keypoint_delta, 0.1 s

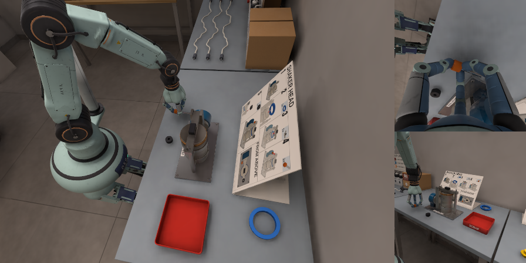R -153 693 619, -2 100 0, 99 2 -17, 14, tips 0 -23 146, 10 6 142, -9 6 143. Camera 731, -8 81 58, 100 9 0

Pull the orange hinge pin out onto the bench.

R507516504494500502503500501t500523488i470485473m530484473
